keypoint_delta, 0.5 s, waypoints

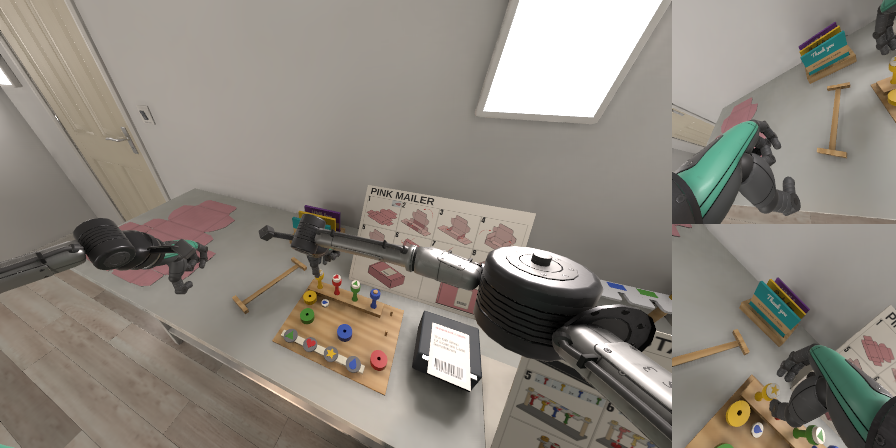R -50 466 450, -1 100 0, 21 0 98, 34, tips 15 22 124, 24 71 126, 6 71 126, -10 40 66, -22 39 60. L -336 418 370, 0 100 0, -3 0 -100, 28, tips 16 -17 107, 16 -77 108, 7 -44 75, -10 -41 66, -21 -39 59. Base. Head 9 31. Camera 571, -1 58 81, 100 1 0

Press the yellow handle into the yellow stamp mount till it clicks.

R499519499502500505500500496t500500500i500499500m500500499r500500500l501500500 L500500500500501505500500496t500500500i500500500m500500500r500500499l501500500 B500500500 E500500
